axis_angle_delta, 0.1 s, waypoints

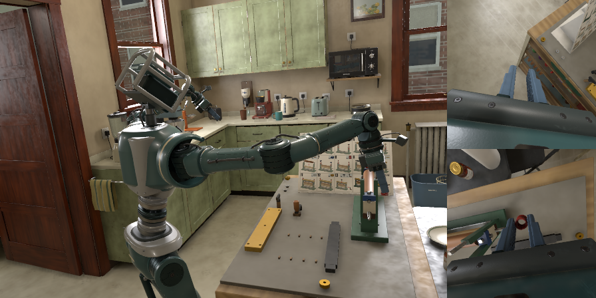R 514 -604 246, 16 -20 -97, -80 -60 -1, 22. L 531 392 386, 63 -16 -76, -25 -97 -1, 20. Base. Camera -412 -1238 655, 50 84 -23, 84 -53 -10

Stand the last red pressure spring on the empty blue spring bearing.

right position: 4.0 5.9 5.8; rotation: -0.88 0.45 0.15 0.4; gripper: 1.9
left position: 0.0 0.0 0.0
base: 0.0 0.0 0.0
